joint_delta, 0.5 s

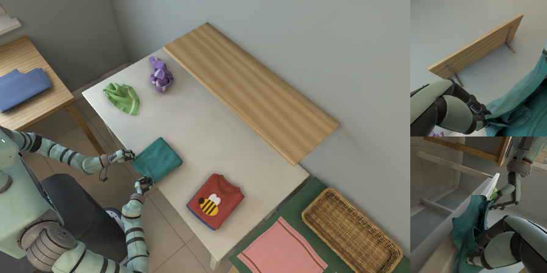R joints 26 52 -63 117 -24 -32 19, 437 -106 29, 88 0 -47, 4 100 8, 0, tips 13 33 106, 18 44 106, 4 43 106. L joints 16 32 -58 106 -56 -53 123, 444 58 29, 71 -33 -62, -65 3 -76, 0, tips 11 -34 105, 19 -41 105, 3 -37 104. Torso joints 252. Base. Camera 300 -642 1276, 34 39 -86, 76 -65 0

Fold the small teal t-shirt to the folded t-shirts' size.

R497498502495494505501523t500488499i500514499m500515499 Lt504482493i497512494m502503498 B500500500
